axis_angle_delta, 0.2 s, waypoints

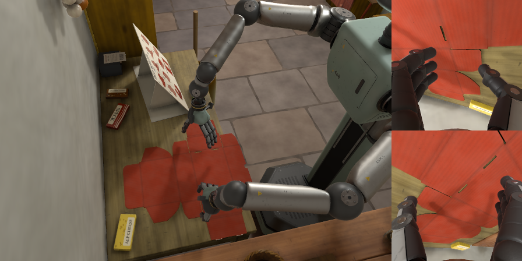R 645 -110 907, 6 26 -96, -68 72 15, 126, tips 0 -75 145, 23 74 147, 0 74 147, -23 74 147. L 693 193 909, 16 -39 -91, 33 89 -32, 67, tips 0 45 145, 23 -40 147, 0 -40 147, -23 -40 147. Base. Camera 837 644 1961, -14 -59 -79, -97 23 1

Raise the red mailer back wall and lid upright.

right position: 0.0 0.0 0.0; rotation: 0.26 0.84 -0.48 0.1; index: 0.0 0.0 0.0; middle: 0.0 0.0 0.0; ring: 0.0 0.0 0.0
left position: 0.1 0.0 0.0; rotation: 0.46 -0.44 -0.77 0.1; gripper: 6.0; thumb: 0.0 -0.1 0.0; index: 0.0 -0.1 0.0; middle: 0.0 -0.1 0.0; ring: 0.0 -0.1 0.0
base: 0.0 0.0 0.0
